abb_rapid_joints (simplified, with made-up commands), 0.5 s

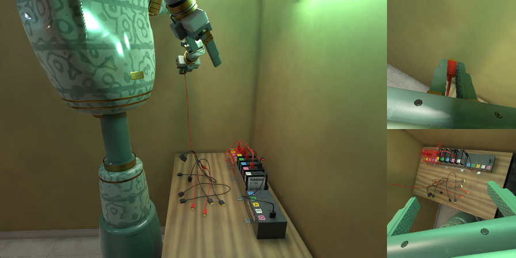R joints 105 29 -116 119 -102 34 30, 372 21 691, 11 62 -78, 80 -52 -29, 110. L joints 65 99 -119 137 114 -141 63, 7 501 591, -66 51 -54, 64 77 -6, 15. Torso joints 764. Base. Camera 645 -542 700, -46 82 -34, 88 48 -2
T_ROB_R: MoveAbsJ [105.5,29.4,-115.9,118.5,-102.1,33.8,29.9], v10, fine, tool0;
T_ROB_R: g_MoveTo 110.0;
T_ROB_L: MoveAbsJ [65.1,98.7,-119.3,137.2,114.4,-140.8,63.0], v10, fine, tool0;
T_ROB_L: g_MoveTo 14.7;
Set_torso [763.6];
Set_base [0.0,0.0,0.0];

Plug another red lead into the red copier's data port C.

T_ROB_R: MoveAbsJ [105.5,29.4,-116.0,118.5,-102.3,33.8,30.1], v10, fine, tool0;
T_ROB_L: MoveAbsJ [65.3,116.4,-101.9,137.1,118.2,-141.6,46.0], v150, fine, tool0;
T_ROB_L: g_MoveTo 0.0;
